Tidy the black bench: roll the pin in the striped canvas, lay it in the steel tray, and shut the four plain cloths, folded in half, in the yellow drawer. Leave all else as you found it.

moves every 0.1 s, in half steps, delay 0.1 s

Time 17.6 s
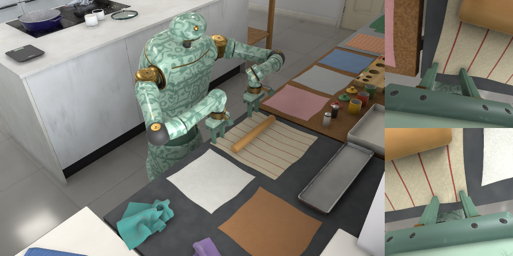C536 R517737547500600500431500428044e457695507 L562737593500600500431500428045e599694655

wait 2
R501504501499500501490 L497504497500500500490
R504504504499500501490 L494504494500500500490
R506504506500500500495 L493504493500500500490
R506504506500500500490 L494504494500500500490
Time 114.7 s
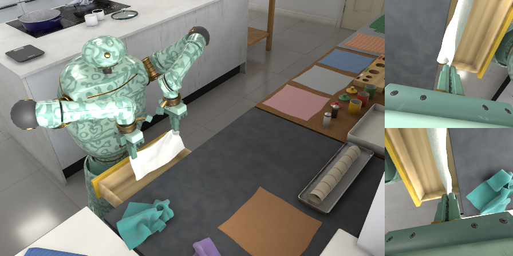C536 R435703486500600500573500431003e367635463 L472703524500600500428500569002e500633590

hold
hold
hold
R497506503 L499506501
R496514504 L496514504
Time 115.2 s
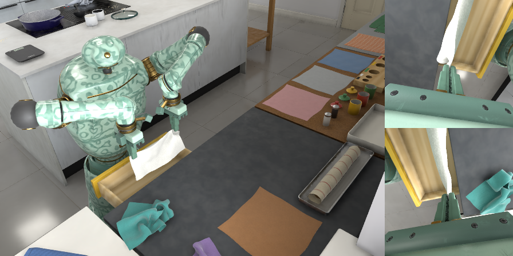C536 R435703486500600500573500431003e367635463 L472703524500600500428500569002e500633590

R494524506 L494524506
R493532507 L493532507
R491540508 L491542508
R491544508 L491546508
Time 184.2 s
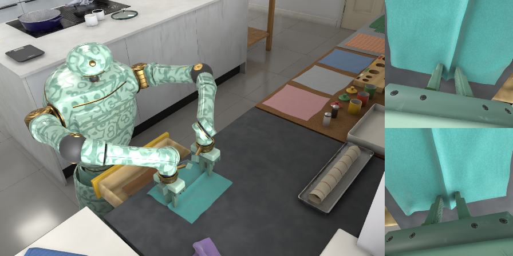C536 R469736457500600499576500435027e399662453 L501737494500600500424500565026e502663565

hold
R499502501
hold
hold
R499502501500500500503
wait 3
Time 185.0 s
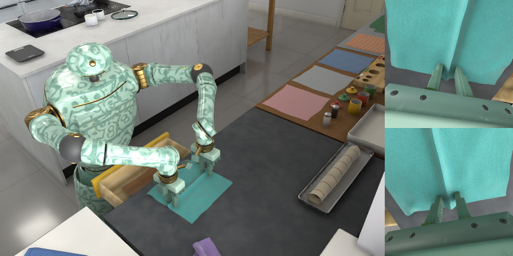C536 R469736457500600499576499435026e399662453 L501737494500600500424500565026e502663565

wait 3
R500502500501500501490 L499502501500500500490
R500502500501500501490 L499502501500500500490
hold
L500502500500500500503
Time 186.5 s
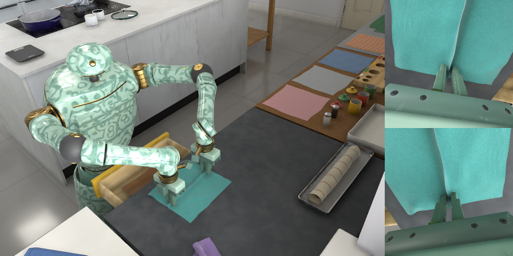C536 R469736457500600500576500435011e399662453 L501737494500600500424500565012e502663565

L499502501500500500495
hold
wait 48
R499492501 L500494500
R499482501 L499482501
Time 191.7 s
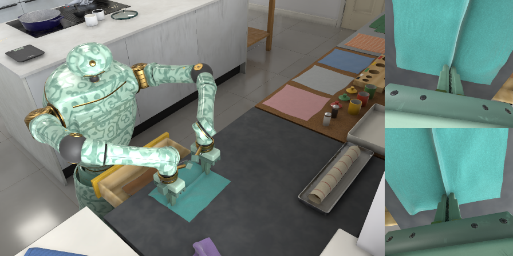C536 R469736457500600499576500435003e399662453 L501737494500600500424500565003e502663565

R499466501 L499466501
R499452501 L497452503
R499444501 L497444503
R499442501 L499440501
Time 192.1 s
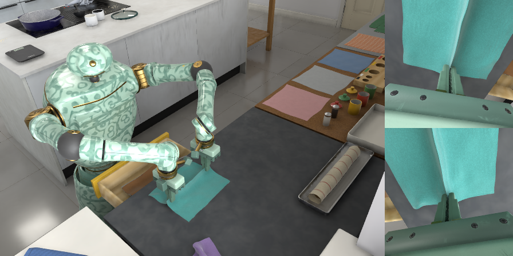C536 R469730457500600500576500435003e398659453 L501730494500600500424500565003e501659566

R497442503 L499442501
R496444504 L494444503
R494446506 L493444504
R493446507 L493446507
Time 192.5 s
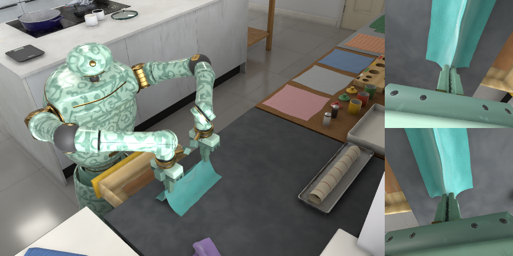C536 R469718458500600500576500435003e397652454 L500718495500600500424500565003e500653567

R489446508 L490448510
R486450511 L487450513
R484460515 L484460515
R483472517 L483472517
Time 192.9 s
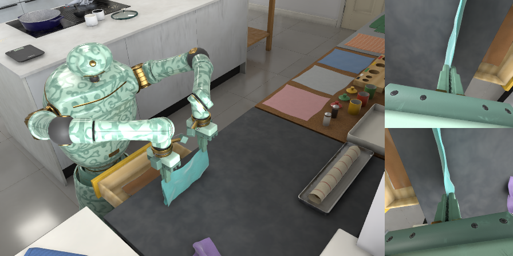C536 R467707459500600499576500435003e394646455 L498707496500600500424500565003e498646569

R479484521 L477484520500502500500
R471494525500502500500 L473494524
R464498532 L466498531500502500500
R457500539500502500500 L460500536
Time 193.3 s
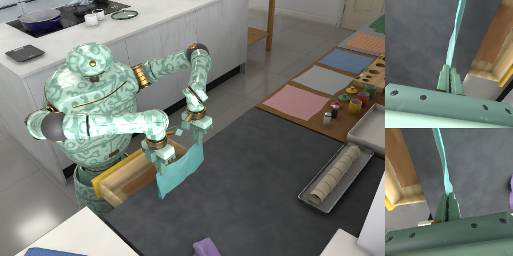C536 R462703464500600500576500435003e390642454 L494703501500600499424501565003e499644574

R452500545e466484488 L454500542501502501500
R449498548501502501500e468482493 L452498545e503488531
R447498549501502501500 L450498546500502500500
R447498549500502500500 L450498546500502500500
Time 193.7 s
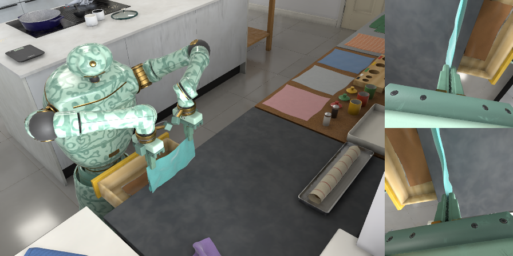C536 R453703473500600500575500434003e383639452 L485703509500600500425500566003e500642580

R449500548500502500500 L452500545501504501500
R452500545501502501500 L456500541
R459498538501502501500 L461498535
R464498532500502500500 L467498529500502500500
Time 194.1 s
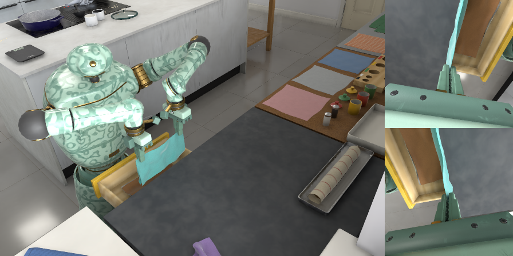C536 R442703483500600500574500433003e377637450 L475703518500600500426500568003e501641586

R473500524500504500500 L476500521
R483500517 L484500515500502500500
R493498507
hold
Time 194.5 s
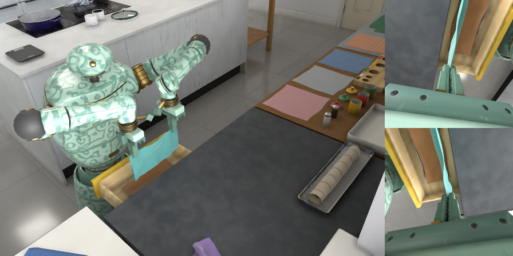C536 R436703488500600500573499431003e375636450 L469703523500600499427501569003e501641589

L497498500501500501500
hold
R499500501
hold
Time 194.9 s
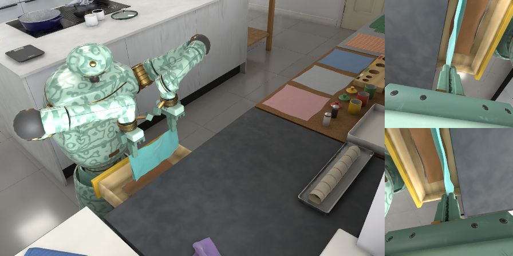C536 R436703488500600500573500431003e375636450 L469703523500600500427500569003e501641589

hold
hold
hold
hold
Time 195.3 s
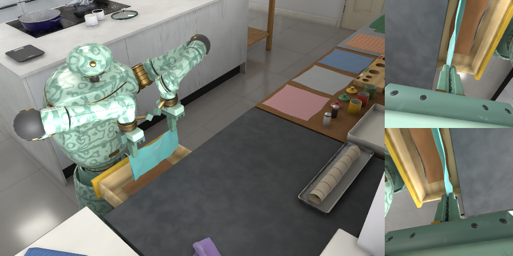C536 R436703488500600500573500431003e375636450 L469703523500600500427500569003e501641589

hold
hold
hold
hold
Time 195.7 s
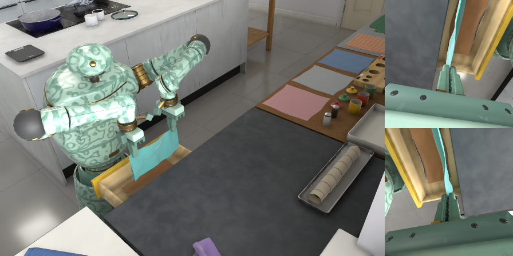C536 R436703488500600500573500431003e375636450 L469703523500600500427500569003e501641589

hold
hold
hold
hold
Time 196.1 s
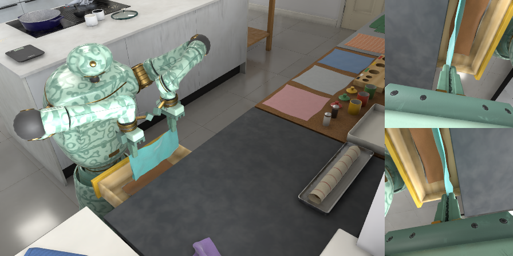C536 R436703488500600500573500431003e375636450 L469703523500600500427500569003e501641589

hold
R499506501 L499506501
R499514501 L499514501
R497524503 L497526503
R496534504 L496534504
R494542506 L494542506
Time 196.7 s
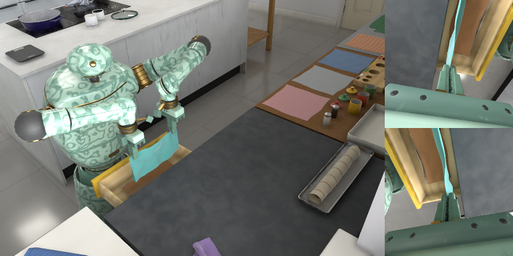C536 R435706488500600500573500431003e376637449 L469706524500600500427500569003e501643588

R496544504 L496546504
R497546503 L497546503
R497546503 L497546503
R497544503e514518497 L497544503
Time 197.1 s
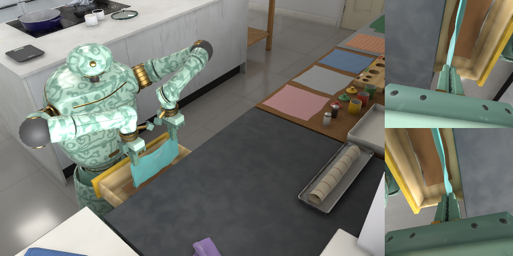C536 R435716489500600500573500431003e378642447 L468716524500600500427500569003e503647587

R499542501e513514499 L499542501
R499542501e513520496 L499542501
R499544501 L499546501
R500540500 L500542500
